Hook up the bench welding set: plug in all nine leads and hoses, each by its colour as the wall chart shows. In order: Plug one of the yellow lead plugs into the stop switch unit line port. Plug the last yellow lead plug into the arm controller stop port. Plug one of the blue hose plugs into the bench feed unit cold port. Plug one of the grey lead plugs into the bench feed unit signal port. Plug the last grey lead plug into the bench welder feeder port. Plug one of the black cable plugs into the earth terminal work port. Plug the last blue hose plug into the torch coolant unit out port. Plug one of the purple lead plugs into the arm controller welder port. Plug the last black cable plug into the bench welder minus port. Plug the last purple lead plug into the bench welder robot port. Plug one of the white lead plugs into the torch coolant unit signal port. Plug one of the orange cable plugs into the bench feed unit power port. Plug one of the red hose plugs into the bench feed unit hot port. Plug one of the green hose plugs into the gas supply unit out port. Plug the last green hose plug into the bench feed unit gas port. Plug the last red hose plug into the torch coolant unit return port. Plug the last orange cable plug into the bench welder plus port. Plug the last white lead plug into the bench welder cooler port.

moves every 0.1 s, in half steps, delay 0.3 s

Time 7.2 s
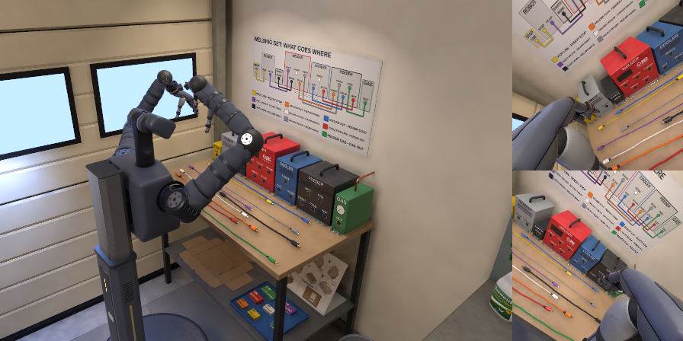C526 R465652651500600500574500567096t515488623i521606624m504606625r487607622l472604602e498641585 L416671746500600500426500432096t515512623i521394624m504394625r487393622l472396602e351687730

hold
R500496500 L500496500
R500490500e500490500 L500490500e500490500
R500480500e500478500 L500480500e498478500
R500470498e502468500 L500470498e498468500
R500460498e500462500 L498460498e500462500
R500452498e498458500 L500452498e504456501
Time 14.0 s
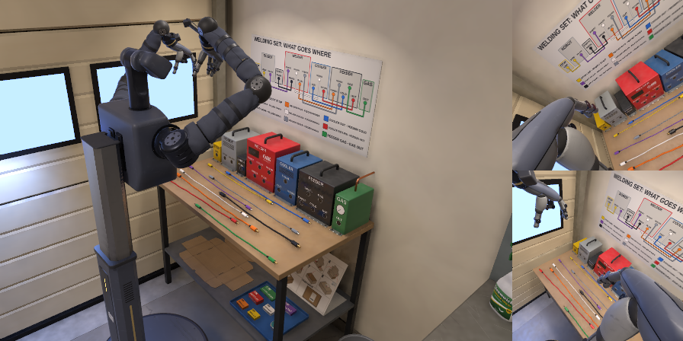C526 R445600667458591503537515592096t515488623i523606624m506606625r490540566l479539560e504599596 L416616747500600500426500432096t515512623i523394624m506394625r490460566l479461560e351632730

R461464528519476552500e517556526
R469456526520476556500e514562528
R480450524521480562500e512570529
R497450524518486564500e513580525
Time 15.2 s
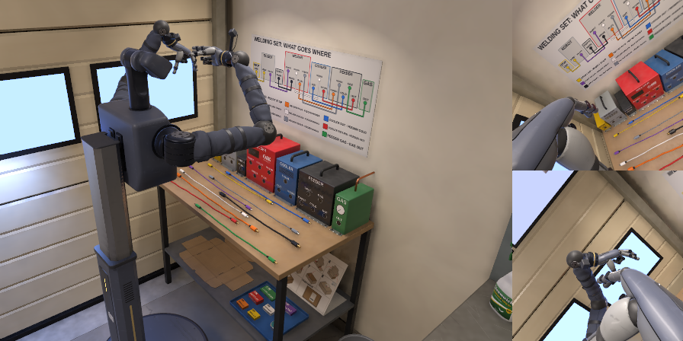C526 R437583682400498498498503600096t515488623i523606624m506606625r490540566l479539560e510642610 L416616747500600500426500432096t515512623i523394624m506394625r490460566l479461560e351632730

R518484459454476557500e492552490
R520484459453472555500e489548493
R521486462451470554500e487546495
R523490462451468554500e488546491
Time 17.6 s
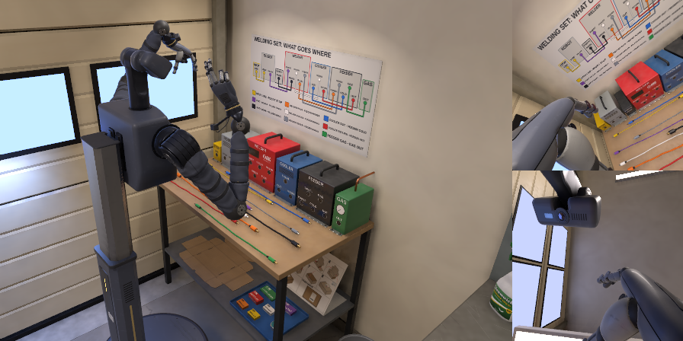C526 R466593636486440579459431440096t515488623i523606624m506606625r490540566l479539560e485709584 L416616746500600500426500432096t515512623i523394624m506394625r490460566l479461560e351632730

R527666598439506562500
R503682585435504553500e422524439
R478692571432500546500e424516439
R451696552429494541500e429508441
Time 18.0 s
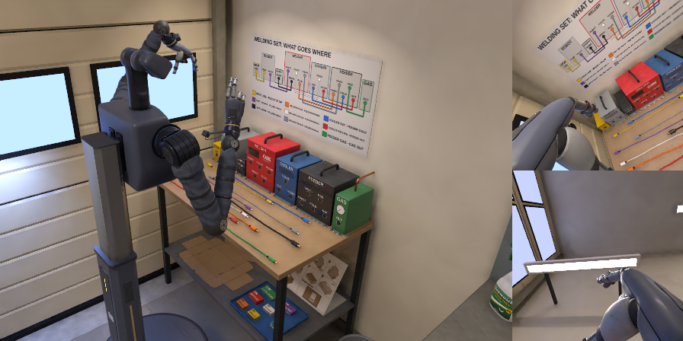C526 R481626660513478597511403476096t515488623i523606624m506606625r490540566l479539560e463721569 L416616747500600500426500432096t515512623i523394624m506394625r490460566l479461560e351632730

R439692531430492537500e433502444
R443676507435492534500e440498449
R464656488439498531500
R492636472447508527500
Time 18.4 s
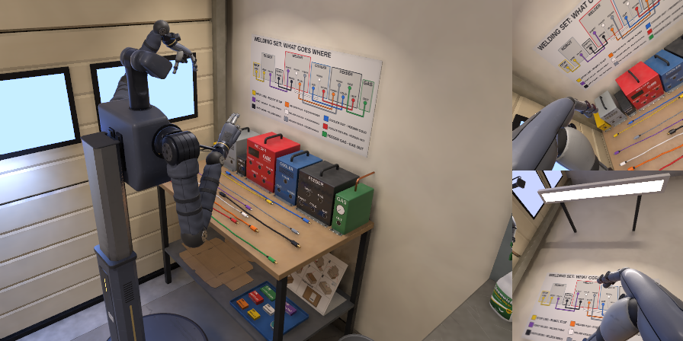C526 R472671672509533594542413526096t515488623i523606624m506606625r490540566l479539560e445723556 L416616746500600500426500432096t515512623i523394624m506394625r490460566l479461560e351632730

R522620458451518524500
R541606446454526520500
R551592438459530519500e475494484
R555582431463532518500e483494486
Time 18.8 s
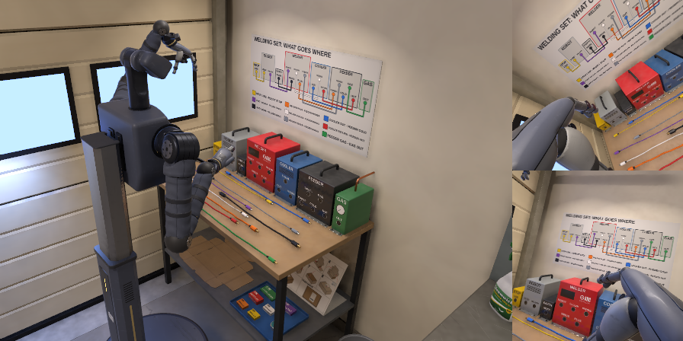C526 R469704666502569573561441553096t515488623i523606624m506606625r490540566l479539560e435722548 L416616746500600500426500432096t515512623i523394624m506394625r490460566l479461560e351632730

R554574426466534515500e480496489
R548564427470534514500e479496491
R541554427473532512500e481494494
R535548430475528511500e483494494
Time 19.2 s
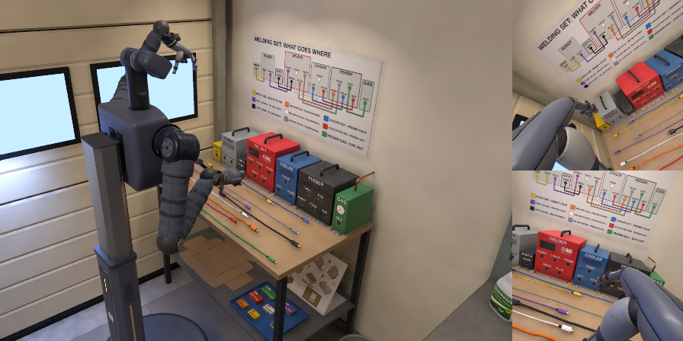C526 R480724650506587549580466550096t515488623i523606624m506606625r490540566l479539560e429720544 L416616746500600500426500432096t515512623i523394624m506394625r490460566l479461560e351632730

R527540436479526510500e485496494
R521534443482524508500e486496497
R518526449484520507500e490496498
R512522456486518507500e492496498
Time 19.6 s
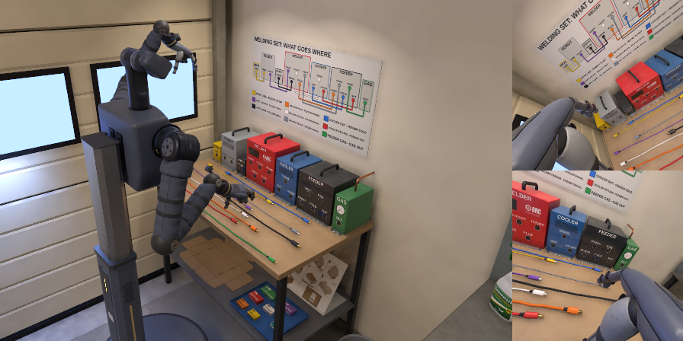C526 R488735634506595532592482535096t515488623i523606624m506606625r490540566l479539560e426719542 L416616746500600500426500432096t515512623i523394624m506394625r490460566l479461560e351632730

R508516467488514506500
R507510477491510502500
R504506484496506501500
R502504492
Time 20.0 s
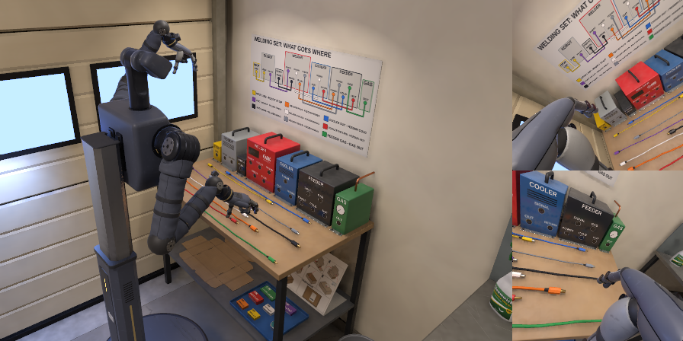C526 R491740624505598521597490524096t515488623i523606624m506606625r490540566l479539560e424718541 L416616746500600500426500432096t515512623i523394624m506394625r490460566l479461560e351632730

hold
R500500500
hold
Rt500501500i500498501m500499500 Lt500499500i500502500m500501500
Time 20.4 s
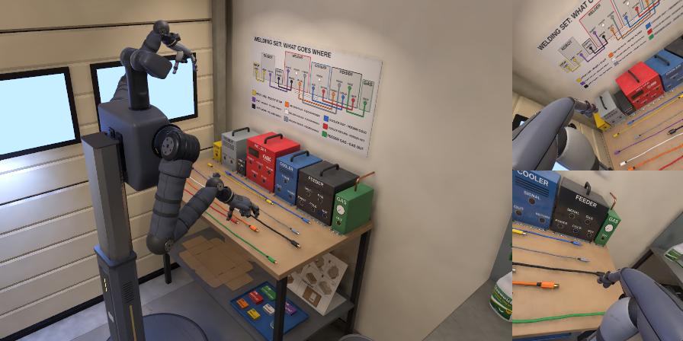C526 R491741621505598519597491521096t515488623i523606624m506606625r490540566l479539560e423718541 L416616746500600500426500432096t515512623i523394624m506394625r490460566l479461560e351632730

R483498484t500509501i500488501m500491500e508490467 L504526491500496498500t500491501i500512501m500509500e478510497
R456498459t500512501i500486501m500488500e515470417 L510566476498492498500t500488501i501515501m500512500e456528494
R455498457t500514501i500489500m500488500e513466419 L515592471498490498500t500486501i501513500m500512500
R476498478t500511500i501490500m500488500e507482463 L524596477499488496500t500489500i500512500m500512500
R495500497t500510500i501489500m500488500 L537596490497488495500t500489500i500512500m500512500
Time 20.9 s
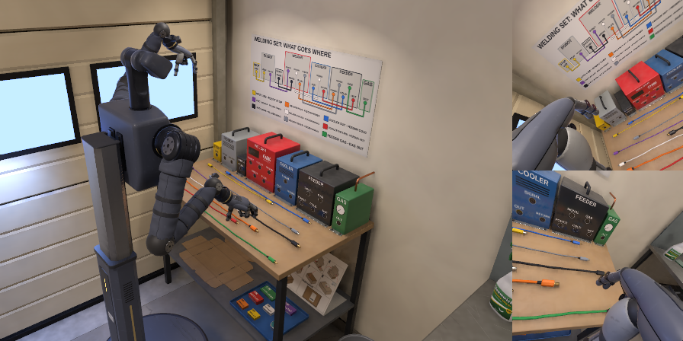C526 R487741618505598519597491521085t515496624i523594626m506598625r490540566l479539560e424715533 L417623744501600500428500430085t515504624i523406625m506402625r490460566l479461560e346635730

Rt500512500i500489500m500488500 L549596503497488495500t500487500i500512500m500512500
R503502503t500512500i500489500m500488500 L554594508499490496500t500488500i500512500m500512500
Rt500511500i500488500m500488500 L555590509499490496500t500490500i500512500m500512500
Rt500509500i500488500m500488500 L554586508499490496500t500491500i500505500m500512500
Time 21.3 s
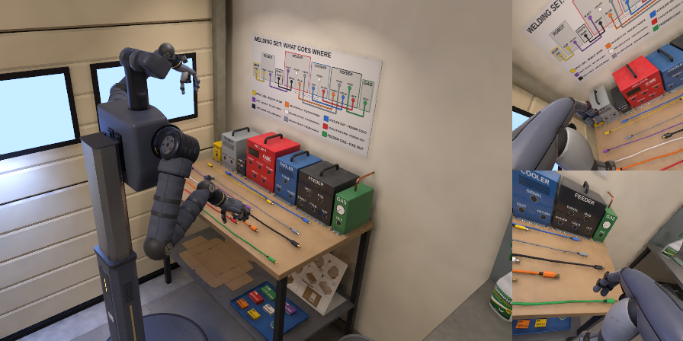C526 R484741615505598519597491521060t515508624i524582626m506585625r490540566l479539560e425713528 L423642741504600499434502425059t515491624i524420625m506416625r490460566l479461560e341642729

Rt500509500i500493500m500495500 L555584509501490496500t500490500i500505500m500505500
Rt500503500i500496500m500495500 L557586511501488496500t500497500m500505500
Rt500504500 L557588513499488496500t500496500
Rt500504499i499497499m500497499l500500499 L555590511499490494500t500495499i499503499m500504499l500500499
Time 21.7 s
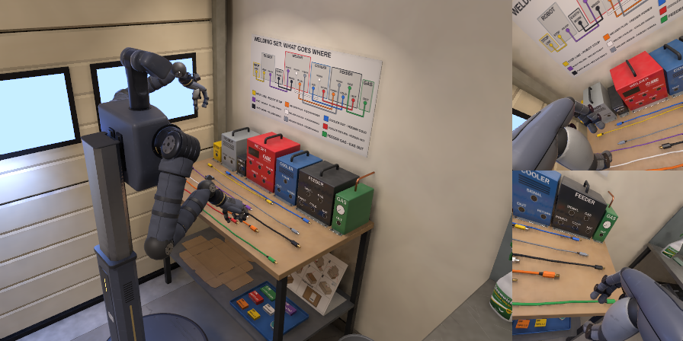C526 R484741615505598519597491522030t515523625i524567626m506569625r490540566l479539560e425713528 L437664743507600499441503419030t515476625i524432625m506431625r490460566l479461560e346651729

Rt501516496i499492498m500492497r500500498l500500498 L552590506501490494500t501483495i499508498m500508497r500500497l500500498e531538497
Rt500501500i500501500m500499500r500501500l500501500 L546592498501488496500t500499500i500499500m501500500r499500500l500499500e528536496
Rm500502501l500500501 L537594490501488496500m500498501r500500501l500500501
Rr500500501l500500501 L527596480501488494500t499508502l500500501
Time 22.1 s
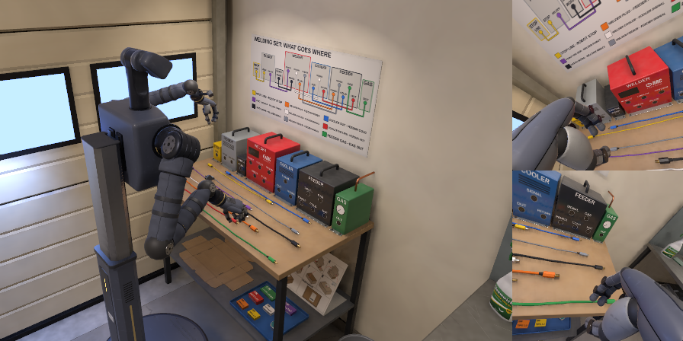C526 R484741615505598519597491522017t515531623i523562625m506564624r490540566l479539559e425713528 L449684746510599499448504415016t515468623i523437624m506437624r490460565l479461559e353660729

L513594468501488494500
L490584453501490496500m500499500
L465568437501492496500
L449554427500494498500
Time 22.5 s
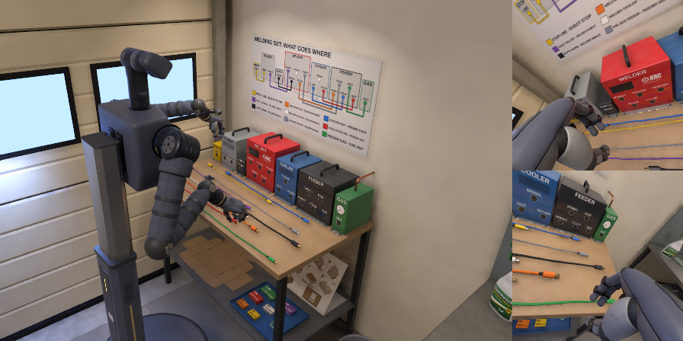C526 R484741615505598519597491522023t515528624i524566625m506566625r490540566l479539560e425713528 L456705741514599500456506410022t515472624i524434625m506435625r490460566l479461560e358670727

L441546425500494498500e458514486
L439540425e456508488
L437538426498496500500e458510484
L435536426498496500500e461512483
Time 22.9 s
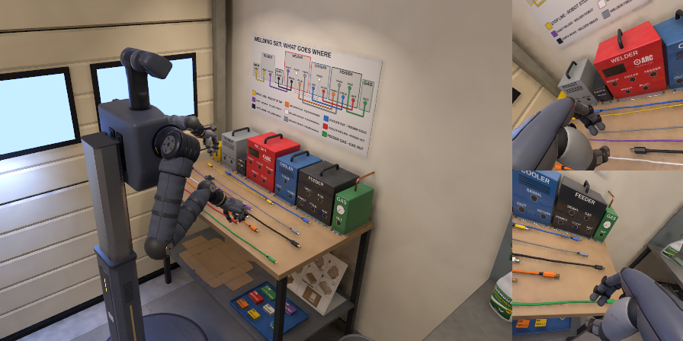C526 R484741615505598519597491522023t515528624i524566625m506566625r490540566l479539560e425713528 L446718726516599502461508408023t515472624i524434625m506434625r490460566l479461560e350675723

L435532424500496500500e463514481
L435532424500496500500e466516480
L435534424500496498500e468518478
L437538424500496498500
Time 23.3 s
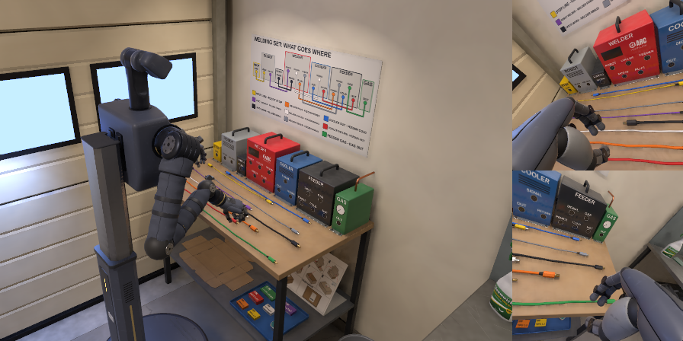C526 R484741615505598519597491522023t515528624i524566625m506566625r490540566l479539560e425713528 L432726710517599502464508407023t515472624i524434625m506434625r490460566l479461560e341678719

L439540425500496500500
L441544425498496500500
L443546425498494500500
L459534445500496500500
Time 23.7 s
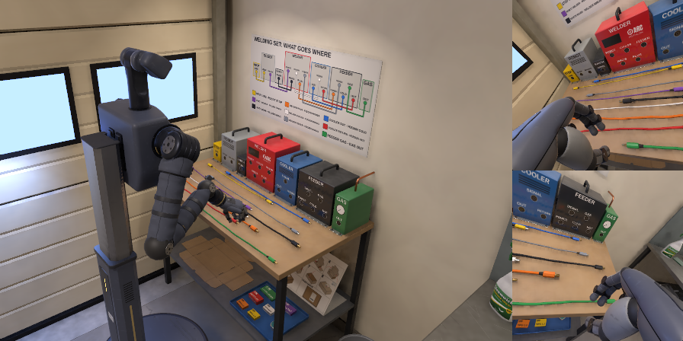C526 R484741615505598519597491522023t515528624i524566625m506566625r490540566l479539560e425713528 L418734693519598503467509406023t515472624i524434625m506434625r490460566l479461560e334683714

L483516476
L497504497500500500500
hold
hold
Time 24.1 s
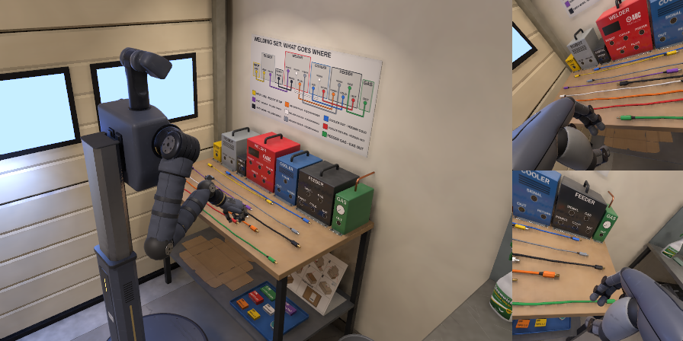C526 R484741615505598519597491522023t515528624i524566625m506566625r490540566l479539560e425713528 L409740682519598503470509405023t515472624i524434625m506434625r490460566l479461560e330689708

hold
hold
B500500505
B500500514
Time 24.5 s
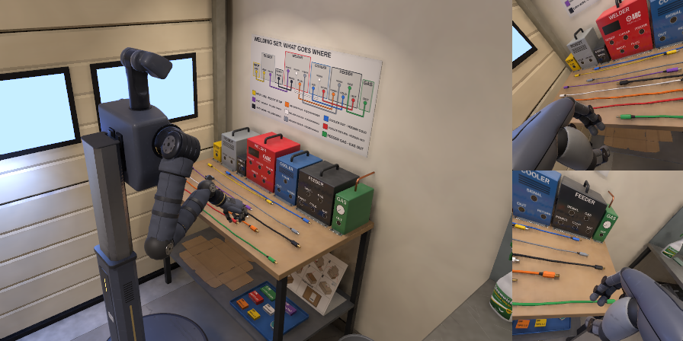C526 R484741615505598519597491522023t515528624i524566625m506566625r490540566l479539560e425713528 L409741682519598503470509405023t515472624i524434625m506434625r490460566l479461560e330689708

B500500524
B500500532
R498500502 B500500540
B500500548
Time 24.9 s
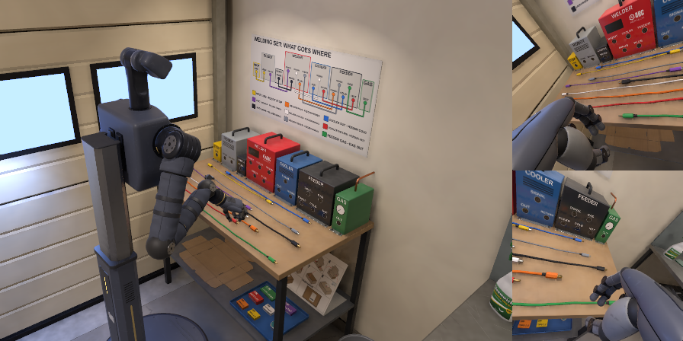C526 R483741618504598519596491525023t515528624i524566625m506566625r490540566l479539560e428713529 L406741682519598504474509404023t515472624i524434625m506434625r490460566l479461560e326689705

B500500556
L498500500 B500500562
B500500567
B500500571
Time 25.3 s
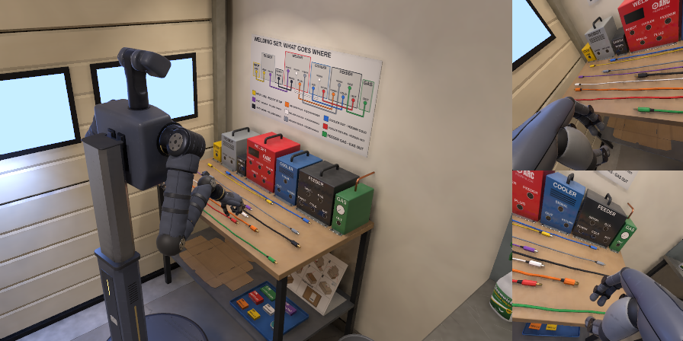C526 R480741630502598520593491537023t515528624i524566625m506566625r490540566l479539560e434713533 L395741684518598506485509401023t515472624i524434625m506434625r490460566l479461560e315689699

B500500575
L500500500500498500500 B500500578
R500500502 B500500580
B500500581
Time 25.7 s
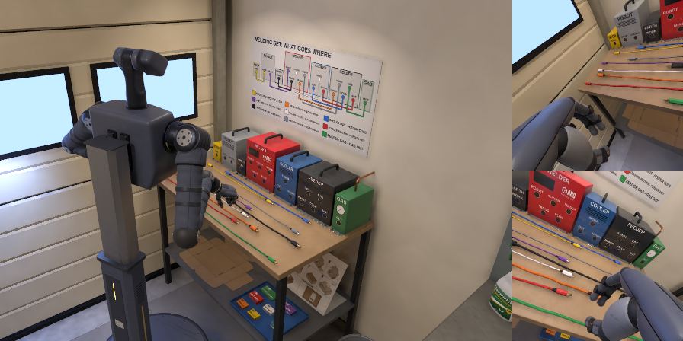C526 R469741650497598519581491558023t515528624i524566625m506566625r490540566l479539560e449713547 L374741683517598510509509401023t515472624i524434625m506434625r490460566l479461560e291689676

B500500581
B500500579
B500500576
B500500573
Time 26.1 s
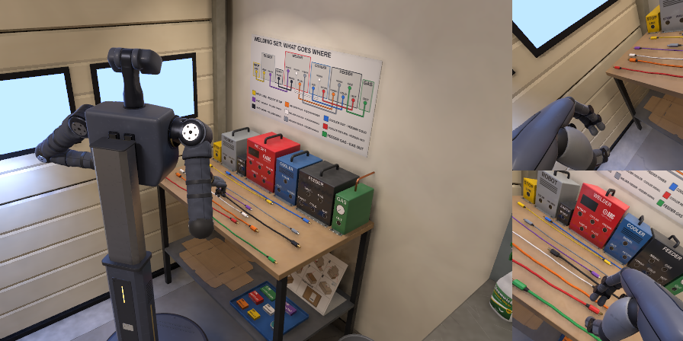C526 R455741666493598518567491574023t515528624i524566625m506566625r490540566l479539560e456713559 L355741677514598513531509405023t515472624i524434625m506434625r490460566l479461560e278689656

B500500569
B500500563
R502500498 B500500556
B500500550
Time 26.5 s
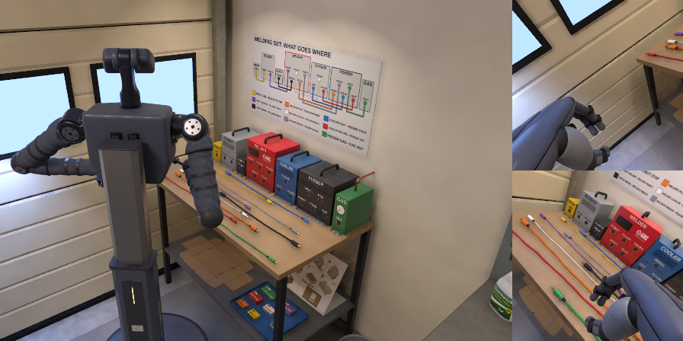C526 R435741681488598516546491588023t515528624i524566625m506566625r490540566l479539560e464713580 L336741666510598517554509416023t515472624i524434625m506434625r490460566l479461560e266689622

B500500542
L502500500 B500500534
B500500525
B500500517
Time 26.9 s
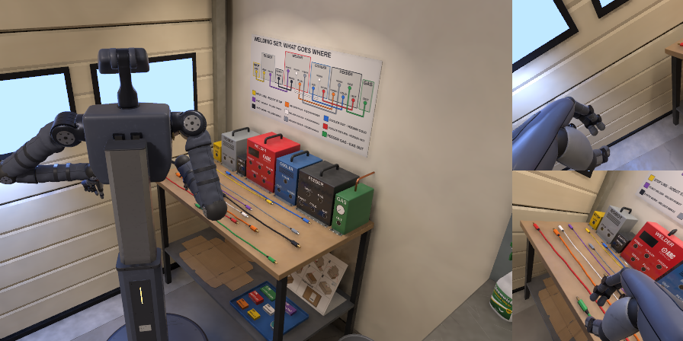C526 R422741687486598514532491594023t515528624i524566625m506566625r490540566l479539560e466713592 L326741657507598518567509426023t515472624i524434625m506434625r490460566l479461560e263689602

R502500500 L502500502500502500500e498496508
B504500505
B514500510
R500500502 L500500502 B525500519
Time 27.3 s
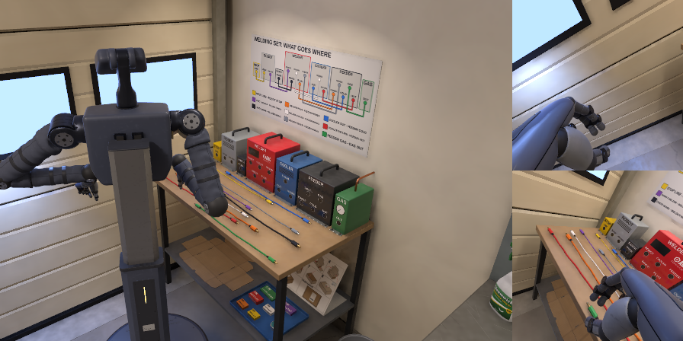C526 R417741688485598513526491596023t515528624i524566625m506566625r490540566l479539560e466713596 L323741653506598518570509429023t515472624i524434625m506434625r490460566l479461560e263689596

R496502507 L497502505 B535501528
B545501536
B553502541
B558502546
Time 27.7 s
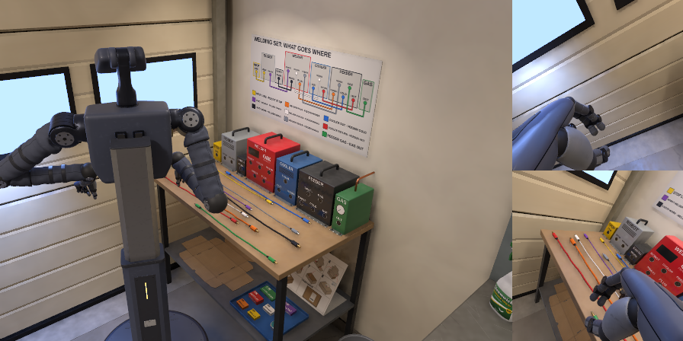C526 R409741699484598512521491597023t515528624i524566625m506566625r490540566l479539560e463713609 L317740659505598519574509433023t515472624i524434625m506434625r490460566l479461560e260689599

R498500502 B562503550
B565503551
B566503551
B564503549
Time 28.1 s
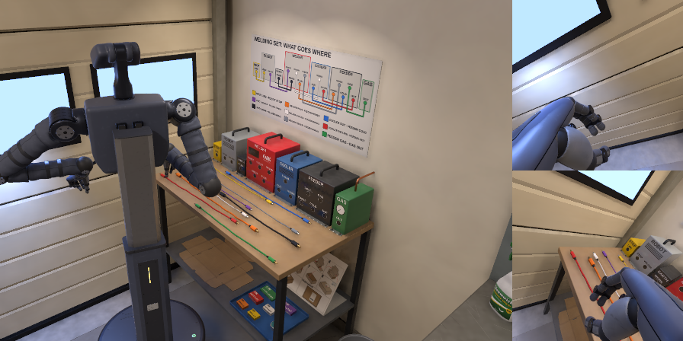C526 R386741725483598510507491599023t515528624i524566625m506566625r490540566l479539560e453713643 L301741672503598519582509444023t515472624i524434625m506434625r490460566l479461560e253689605

L498500500 B559503547
B553502542
B546502535
B537501529
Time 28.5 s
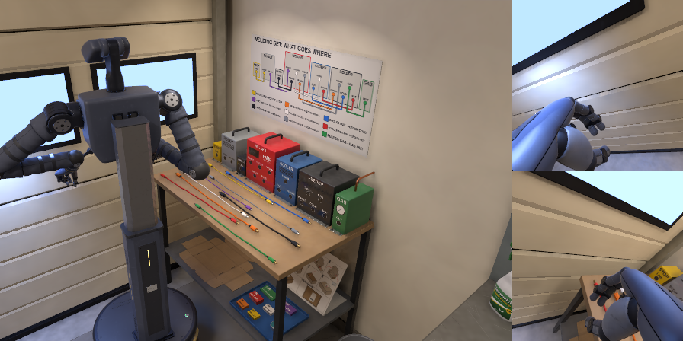C526 R357741750482598507492492599023t515528624i524566625m506566625r490540566l479539560e435713679 L281741685500598519590508457023t515472624i524434625m506434625r490460566l479461560e244688610

B527501520
R505498497 B516501512
L505498497
hold
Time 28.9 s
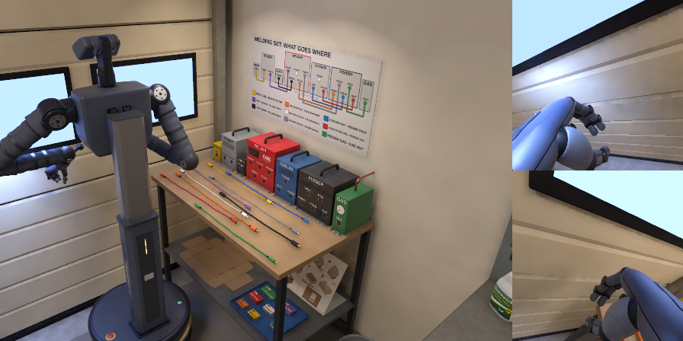C526 R339741761482598505483492598023t515528624i524566625m506566625r490540566l479539560e425713696 L269741690498598519593508465023t515472624i524434625m506434625r490460566l479461560e239688612

hold
hold
hold
hold
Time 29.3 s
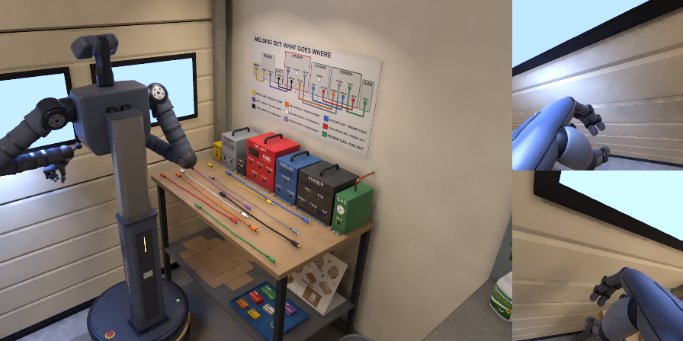C526 R337741763481598505482491598023t515528624i524566625m506566625r490540566l479539560e422713701 L268740690498598519594509466023t515472624i524434625m506434625r490460566l479461560e238689613

hold
hold
hold
hold
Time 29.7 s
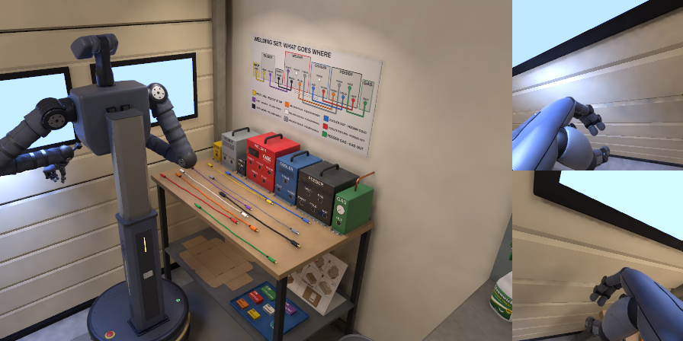C526 R337741763481598505482491598023t515528624i524566625m506566625r490540566l479539560e422713701 L267741691498598519594509466023t515472624i524434625m506434625r490460566l479461560e238689613

R540508523498512500500 B500500500
R580518543498524502500
R597520551498526502500
R599520551498526502500e546466494
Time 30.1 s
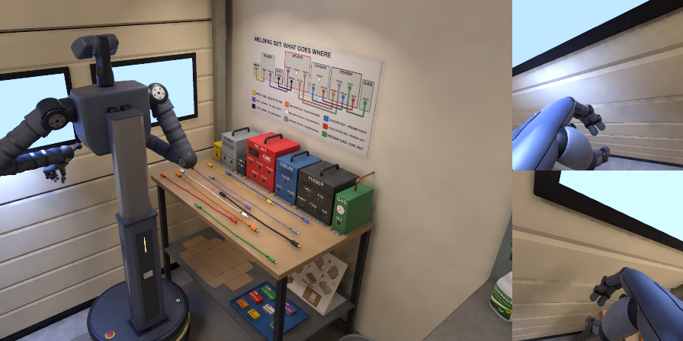C526 R340741765482598505486492599023t515528624i524566625m506566625r490540566l479539560e423712700 L267741690498598519594509466023t515472624i524434625m506434625r490460566l479461560e238689613

R595518551500528502500e540468495
R593518550500528502500e532472493
R593520550498528502500e526476494
R595520551498528502500e521480497
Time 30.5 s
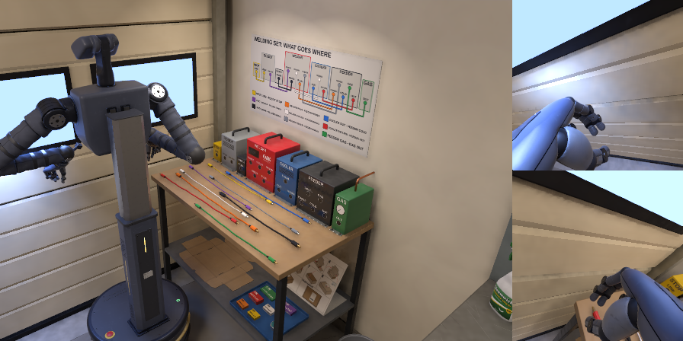C526 R362746776481598508506494600023t515528624i524566625m506566625r490540566l479539560e434704698 L268740690498598519594509466023t515472624i524434625m506434625r490460566l479461560e238689613

R595520551500528502500e516484500
R595520551500528500500e514490503
R595518551500528500500e511492507
R594518548498528502500
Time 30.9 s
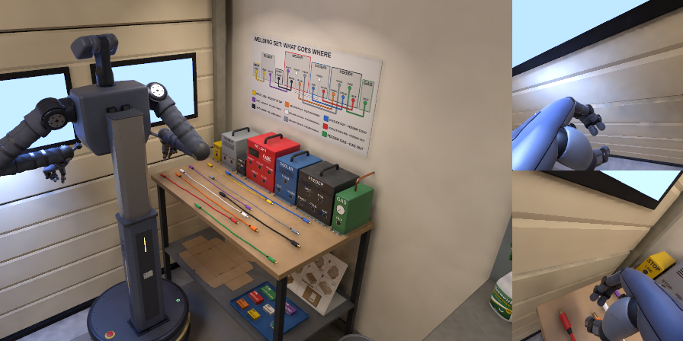C526 R382750787481598510527496596023t515528624i524566625m506566625r490540566l479539560e439699698 L267741690498598519594509466023t515472624i524434625m506434625r490460566l479461560e238688613

R593518550500528502500
R593520550500528502500
R594520548500526502500e506500526
R593518550500526502500e507500530
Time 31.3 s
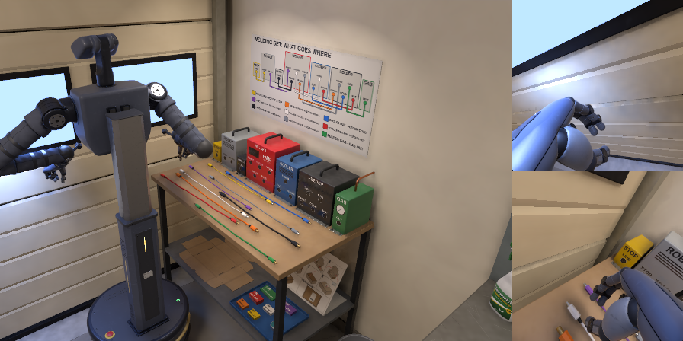C526 R403754798482597513547497588023t515528624i524566625m506566625r490540566l479539560e441698700 L267741690498598519594509466023t515472624i524434625m506434625r490460566l479461560e238688613

R595518551500528502500e502506535
R593520550500528502500e500508537
R593520550500528502500e498508543
R588516547500526500500e496506542
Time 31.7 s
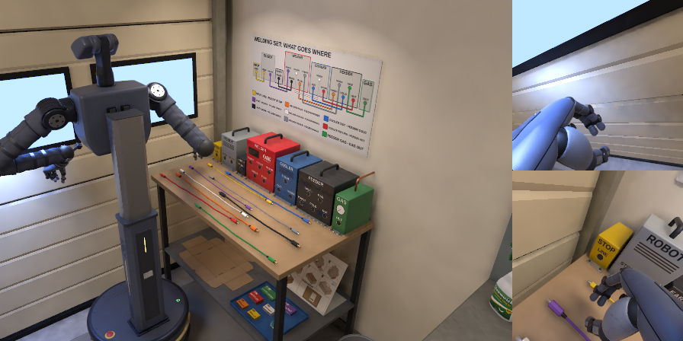C526 R424759810482597516564499577023t515528624i524566625m506566625r490540566l479539560e442699707 L267741690498598519594509466023t515472624i524434625m506434625r490460566l479461560e238689613

R553510529500516500500e498504526
R517502508
hold
R498498498
